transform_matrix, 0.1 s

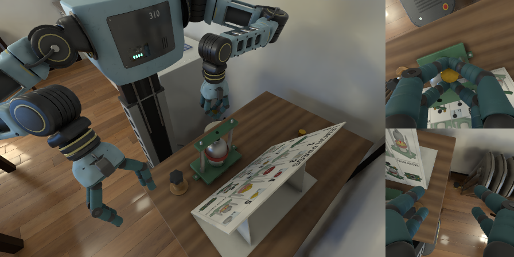R 444 -277 260, 49 10 -86, 20 -98 0, 69, tips 19 -43 131, 19 42 131, -19 43 131, -19 -42 131. L 328 82 199, 0 0 -100, 38 93 0, 0, tips 19 3 130, 19 -6 131, -19 -4 130, -19 5 131. Base. Camera 655 -251 620, -56 40 -73, 64 76 -7
right matrix: 0.847 0.197 0.494 0.444 0.172 -0.980 0.096 -0.277 0.503 0.004 -0.864 0.260; gripper: 0.069; thumb: 0.019 -0.043 0.131; index: 0.019 0.042 0.131; middle: -0.019 0.043 0.131; ring: -0.019 -0.042 0.131
left matrix: -0.926 0.378 0.001 0.328 0.378 0.926 0.003 0.082 0.000 0.003 -1.000 0.199; gripper: 0.000; thumb: 0.019 0.003 0.130; index: 0.019 -0.006 0.131; middle: -0.019 -0.004 0.130; ring: -0.019 0.005 0.131
base: 0.000 0.000 0.000

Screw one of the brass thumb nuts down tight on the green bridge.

right matrix: 0.847 0.198 0.493 0.444 0.172 -0.980 0.097 -0.277 0.503 0.003 -0.864 0.260; index: 0.019 0.043 0.131; ring: -0.019 -0.043 0.131
left matrix: -0.947 0.320 -0.006 0.353 0.321 0.947 -0.003 0.025 0.004 -0.005 -1.000 0.232; gripper: 0.001; thumb: 0.018 -0.025 0.108; index: 0.019 0.036 0.094; middle: -0.019 0.036 0.094; ring: -0.019 -0.037 0.093
